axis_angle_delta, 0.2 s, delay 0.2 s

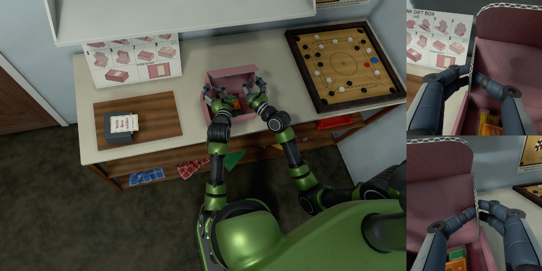R 670 -99 935, 97 -18 -18, -19 -98 0, 0, tips 0 -3 139, 12 12 144, -12 12 144. L 671 92 936, 97 17 -18, 18 -98 0, 0, tips 0 3 139, 12 -12 143, -12 -12 144. Base. Camera 110 354 1900, 34 -17 -93, -24 -97 9

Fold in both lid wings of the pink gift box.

right position: -1.1 0.3 -0.6; rotation: -0.20 -0.96 0.22 0.9; thumb: 0.0 1.3 -0.6; index: 0.0 -1.3 -0.5; middle: 0.0 -1.4 -0.5
left position: -1.1 -0.2 -0.6; rotation: 0.02 -0.94 -0.33 1.2; thumb: 0.0 -1.2 -0.6; index: 0.0 1.5 -0.5; middle: 0.0 1.4 -0.4
base: 0.0 0.0 0.0
